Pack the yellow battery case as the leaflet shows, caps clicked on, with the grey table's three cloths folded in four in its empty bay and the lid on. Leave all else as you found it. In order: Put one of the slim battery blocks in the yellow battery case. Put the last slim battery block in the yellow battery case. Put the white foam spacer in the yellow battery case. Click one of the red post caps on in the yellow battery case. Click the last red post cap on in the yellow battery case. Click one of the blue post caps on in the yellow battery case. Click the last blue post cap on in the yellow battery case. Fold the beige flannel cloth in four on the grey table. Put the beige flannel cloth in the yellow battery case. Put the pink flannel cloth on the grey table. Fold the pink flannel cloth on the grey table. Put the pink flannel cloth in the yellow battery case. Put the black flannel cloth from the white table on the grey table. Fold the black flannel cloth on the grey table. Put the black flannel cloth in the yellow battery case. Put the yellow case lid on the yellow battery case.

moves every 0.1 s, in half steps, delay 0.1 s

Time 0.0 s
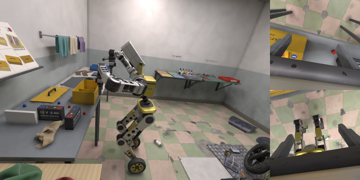C521 R448581568500600500487500599110e462539638 L439605498500600500513500401110e473562435

hold
R501500503 L502498501
R502500511 L505496503
R506500523 L511490505
R507498536 L516484508
R509498552 L524478511
R511498565 L530472516
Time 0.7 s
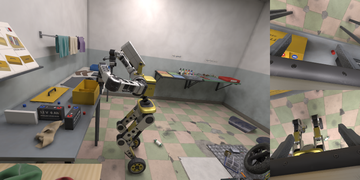C521 R449581573500600500487500599110e464541642 L442603499500600500513500401110e473561436

R514498577e543532558 L535468519
R515498582e549536557 L537466520
R515498585e548544554 L540464520
R515496585e549548550 L540464520
R515498575 L534468518
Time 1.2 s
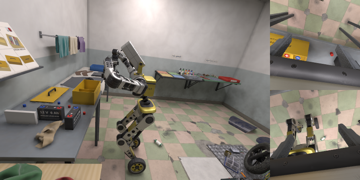C521 R453580594500600499487501599110e476552657 L451594504500600500513500401110e474555437

R512498561e541528528 L529474515
R509498552e552504520 L524478511
R508498549e555498518 L522480510
R507498543e549498513 L521480512
R504500527e530500508 L514486507
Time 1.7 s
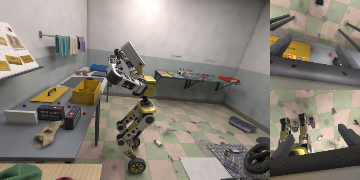C521 R456580610500600500487500599110e490558666 L459587508500600500513500401110e474550440

Re511498502 L506496502
hold
L500500500
hold
B504500500
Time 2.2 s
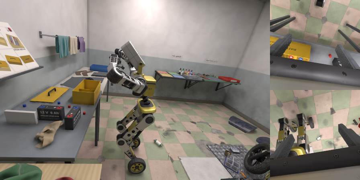C521 R457580615500600500487500599110e494558667 L461585509500600500513500401110e475548440

B515500500
R497500501 B529500500
B542500500
B551500500
B557500500
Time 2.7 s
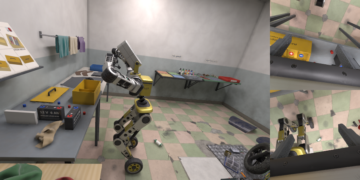C521 R445579613500600500487500599110e483558665 L450585508500600500513500401110e463548439

B559500500
B556500500
B550500500
B541500500
B529500500
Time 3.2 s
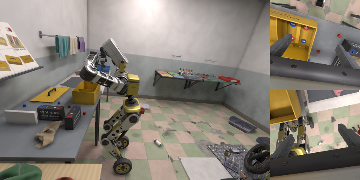C521 R414580609500600500487500599110e452558661 L419585504500600500513500401110e432548435

B515500500
hold
hold
hold
hold
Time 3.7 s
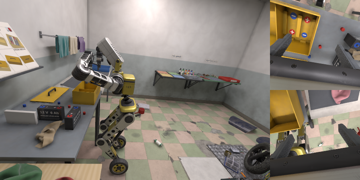C521 R406579608500600500487500599110e444558660 L411585503500600500513500401110e424548434

hold
hold
L496502495
L493504488
L488506475
L483508464500500500496
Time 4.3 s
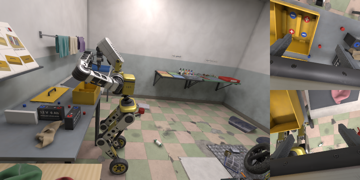C521 R406579608500600500487500599110e444558660 L411585502500600500513500401110e425549433

L475512452
L468514440500502500500e529522464
L465516433e535520463
L462516431500502500495e532522466
L461518428
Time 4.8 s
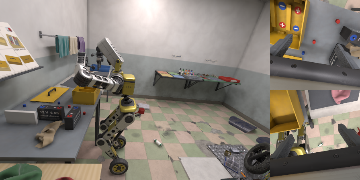C521 R406579608500600500487500599110e444558660 L403589487500600500512500401106e431555424

L461518428e529520474
L463518429e527518477
L463518429499500502495e526518479
L461518428
L461518428499502502500
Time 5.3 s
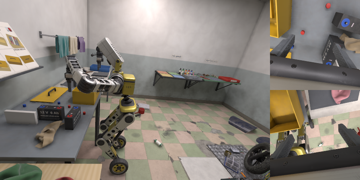C521 R406579608500600500487500599110e444558660 L392594467500600501511501401096e439561417

L461518428
L463518429497500501496
L464516432498500499500
L466514439500502500500
L472514448
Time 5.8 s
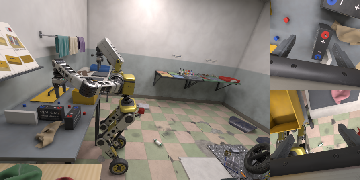C521 R406579608500600500487500599110e444558660 L382599448501600500510500401092e442566414

L479510459
L486506474
L490504486
hold
L498500499
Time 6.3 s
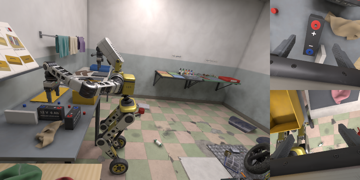C521 R406579608500600500487500599110e444558660 L376601438500600500509500400092e441567414

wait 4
L502498501
hold
hold
hold
L497506501500500500496
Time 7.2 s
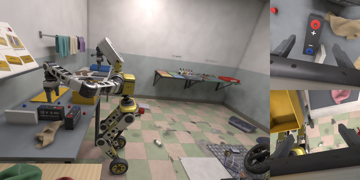C521 R406579608500600500487500599110e444558660 L376601438500600500509500400092e441567414

L493514500500500500491
L486524500
L480534501500500500493
L476544503
L474552502e489508505
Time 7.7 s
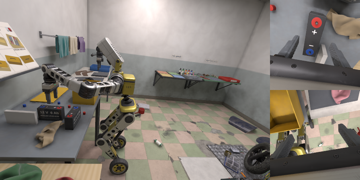C521 R406579608500600500487500599110e444558660 L374606438500600500509500400076e440569415

L482558502
L490556501500500500496
L497552501
L500544500
L500530500
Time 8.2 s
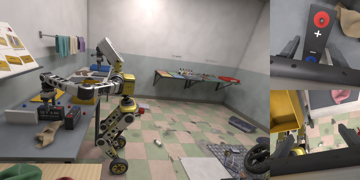C521 R406579608500600500487500599110e444558660 L369621438501600500509500400072e437573416

L500518500
L500508500
hold
hold
L500500500500500500460
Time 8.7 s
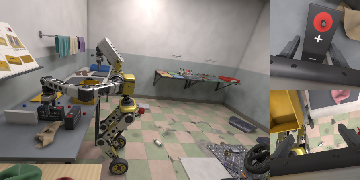C521 R406579608500600500487500599110e444558660 L369626438500600500509500400072e437574415

L500500500500500500460
L500500500500500500460
L500500500500500500490
L500500500500500500490
L500500500500500500490
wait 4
L500492500
L500484500
L499466502
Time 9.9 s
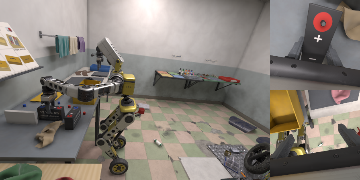C521 R406579608500600500487500599110e444558660 L369626438500600500509500400051e438574415

L501444503
L499422504
L502406504
L503406507
L506416516
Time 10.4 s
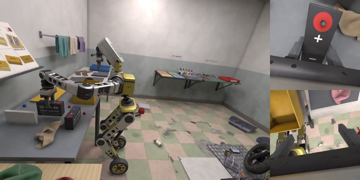C521 R406579608500600500487500599110e444558660 L370613438501600500510500400051e437570416

L512430525
L519440537
L526452551
L529460561e502480504
L532466567e501478506
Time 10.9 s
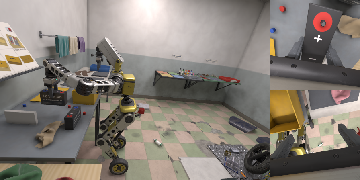C521 R406579608500600500487500599110e444558660 L374597446500600500510500400051e436565418

L534468568e500476507
L534468568e498470511
L532468570e494470513
L532472570e489474517
L531474572e485478519
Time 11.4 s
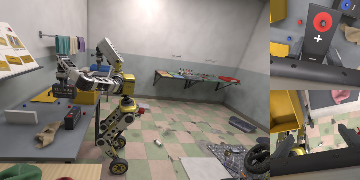C521 R406579608500600500487500599110e444558660 L383592465500600500510500400051e435558420

L530478571e481480521
L529480572e479478524
L527486574e477478528
L526488576e476476532
L525488574e473478537
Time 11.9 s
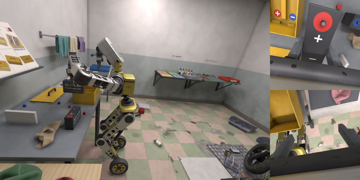C521 R406579608500600500487500599110e444558660 L391589485500600500510500400051e429553427

L525488574e473476540
L524488572e474476543
L524490569e477478542
L521490558e480482537
L516488544e486484532
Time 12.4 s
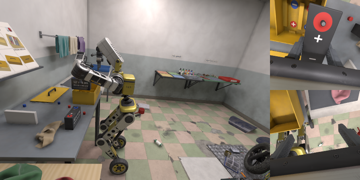C521 R406580608500600500487500599110e444558660 L398589505501600500509500400051e421547438

L509488530e492486523
L507490519e496492514
L504490508e498496506
Le502496501
L500488500
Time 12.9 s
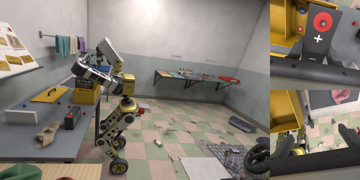C521 R406580608500600500487500599110e444558660 L400589513501600500509500400051e419545444

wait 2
L500492500
L500496500
L502504501
L503510499
L503518499
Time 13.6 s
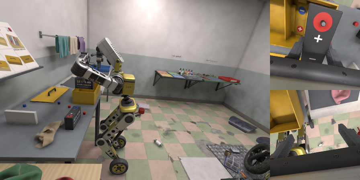C521 R406579608500600500487500599110e444558660 L400590513500600500509500400051e418546444

L500526500
L502532501e495512497
L502536501e495514497
L503540499e493518496
L500542500e492518497
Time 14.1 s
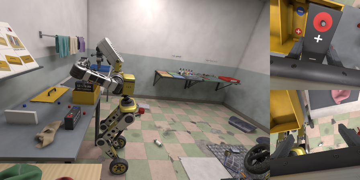C521 R406579608500600500487500599110e444558660 L400600513500600500509500400051e417551443

L500540500e492518497
L502538501e493518500
L503534499e494516501
L502526501e494512501
L502518501e496508502
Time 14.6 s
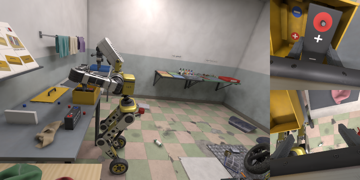C521 R406580608500600500487500599110e444558660 L400616513500600500509500400051e414557442

L502512501e497506501
L501504498e499504502
L500496500
L502492501
L502490501
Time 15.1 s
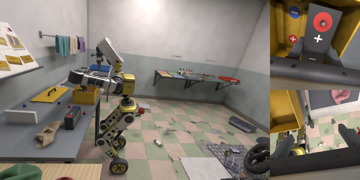C521 R406580608500600500487500599110e444558660 L400621513501600500509500400051e413560442

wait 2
L500490500
L500494500
L500498500
L502500501
L502502501
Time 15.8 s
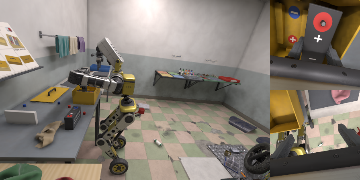C521 R406580608500600500487500599110e444558660 L400623513500600500509500400051e413560442

L502500501
L501498498
L500494500
hold
hold
L500504500499500502510
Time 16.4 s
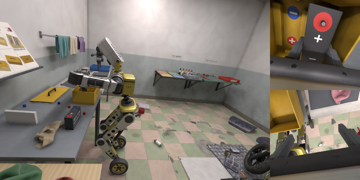C521 R406579608500600500487500599110e444558660 L400625513500600500509500400051e412562442

L500504500500500500507
L503504499500500500500
hold
hold
hold
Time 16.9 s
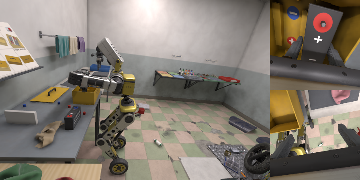C521 R406580608500600500487500599110e444558660 L400625513500600500509500400058e412562442

hold
L500494500
L500486500
L500472500e506478502
L500458500
L500444500
L498434499
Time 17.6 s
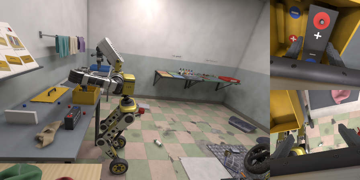C521 R406579608500600500487500599110e444558660 L400619513500600500509500400058e414558442

L501430496500498500500
L502436489500494500503
L503456473500484500500
L505478460500476500500
L505492453498472499500e532494464
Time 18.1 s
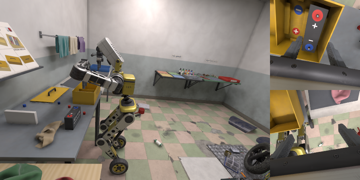C521 R406580608500600500487500599110e444558660 L401603510500600500515500401061e418551440

L506498451498470499505
L507500450500468500500
L507500447500468500500
L507500447500468500500
L506500448500470500505
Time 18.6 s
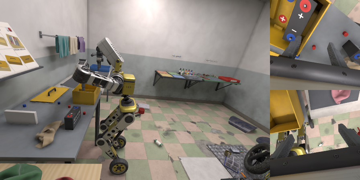C521 R406579608500600500487500599110e444558660 L402602496500600500543500410066e428552428

L506500448498470499500
L507500447498468499500
L506498448500468500500e544508470
L507498450500468500505e545508472
L507500450500468500500e542514473
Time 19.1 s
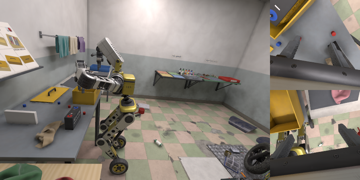C521 R406580608500600500487500599110e444558660 L404602481500600500568500427071e439556419

L507500447500470500500e543516476
L507500447498470499500
L506500448498468499505
L506500448500468500500
L506498448500470500500
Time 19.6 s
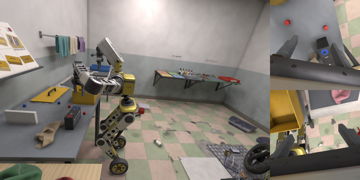C521 R406579608500600500487500599110e444558660 L406602467500600500587500451081e451560412

L506498448500470500500
L506500448499468502505
L509500448497468501500
L507500450498470499500
L506500451500470500500
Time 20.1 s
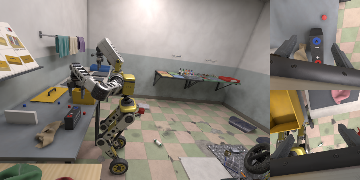C521 R406579608500600500487500599110e444558660 L408601452500600500598500480086e461566408

L506500456500472500504
L504500462500478500500
L503500471500482500500
L503500481498488499500
L501498488498494499500
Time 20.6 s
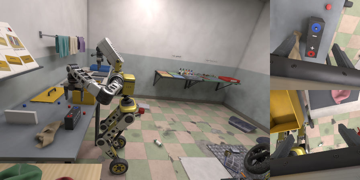C521 R406579608500600500487500599110e444558660 L409601441500600501600500502090e468570406

hold
hold
hold
L501506498
L502514494500500500493
L502524487
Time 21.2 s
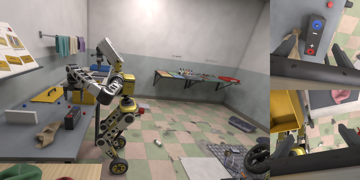C521 R406579608500600500487500599110e444558660 L409602439500600500600500506090e469571406

L502534479500500500493
L501544477
L503552478
L504556483
L501556491500500500497
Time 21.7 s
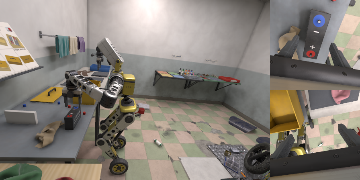C521 R406579608500600500487500599110e444558660 L410610434501600500600499506076e473575406

L501552496
L501544498
L500530500
L500518500
hold
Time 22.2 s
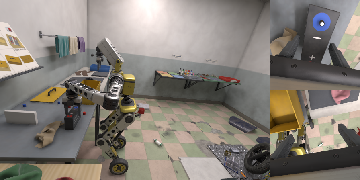C521 R406579608500600500487500599110e444558660 L410625433501600500600499507073e476578406

L500502500
L499500502500500500460
L500500500500500500460
L500500500500500500460
L500500500500500500490
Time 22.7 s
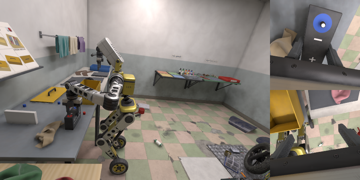C521 R406579608500600500487500599110e444558660 L410626433500600500600500507051e476578406

L500500500500500500490
L500500500500500500490
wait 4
L500494500
L500484500
L502466501
L499446502
L498428503
L497408505
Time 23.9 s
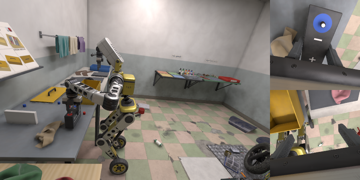C521 R406579608500600500487500599110e444558660 L410622432501600500600499507051e476577406

L497404508499502502500
L497414515499506502500e482470502
L498428525499512502500
L495438535499516502500
L491450549500524500500
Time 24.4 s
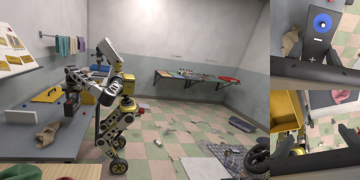C521 R406579608500600500487500599110e444558660 L410603435501600500600499503051e470571406

L490458558500528500500
L489462563501530503500
L491464564501532503500
L491468567500532500500e457464517
L490472568500532500500e457460521
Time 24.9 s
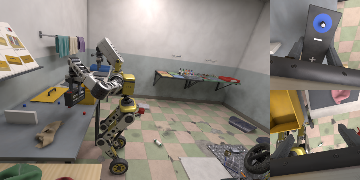C521 R406579608500600500487500599110e444558660 L407592451500600500597500475051e459563409

L492476569500532500500e456464523
L494480570500532500500e454468525
L493484572500532500500e452470528
L491488574500532500500e452468533
L491490574499532502500e453470534
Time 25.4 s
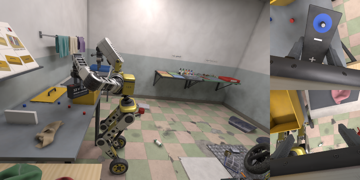C521 R406579608500600500487500599110e444558660 L405589469500600500586500449051e446554416

L493488575499530502500e450474539
L493488575500530500500e449476543
L493488575500532500500e453476545
L494490573500532500500e455478549
L494488573500532500500e455480552
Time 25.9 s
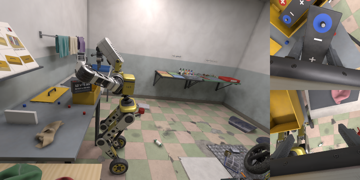C521 R406579608500600500487500599110e444558660 L402589491500600500564500423051e432547427

L493488572500532500500e456484555
L491488574502532501500e459486557
L494490573500532500500e463486559
L494490573500532500500e465488563
L494490570502530501500e469492561
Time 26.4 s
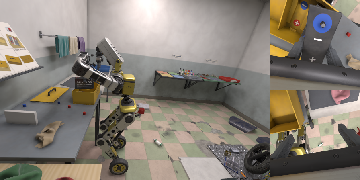C521 R406579608500600500487500599110e444558660 L400589512501600500536499407051e420544443

L494490566502528501500e475494555
L495488554499524502500e480494552
L497488544499518502500e487494542
L498488528500512500500e494494527
L499490516500506500500e497496515
